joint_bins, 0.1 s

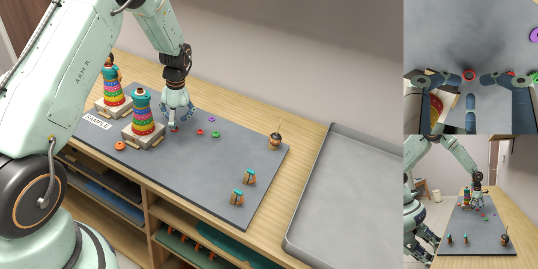R joints -9 40 95 -2 37 106, 514 80 54, 0 0 -100, -11 -99 0, 36, tips 0 -27 132, 23 13 132, -23 13 132. Torso joints 286. Base. Camera -107 -354 678, 66 35 -67, 52 -85 7

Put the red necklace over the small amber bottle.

128 132 127 128 125 129 63 128 129 128 127 128 128 128 128 128 128 128 128 128
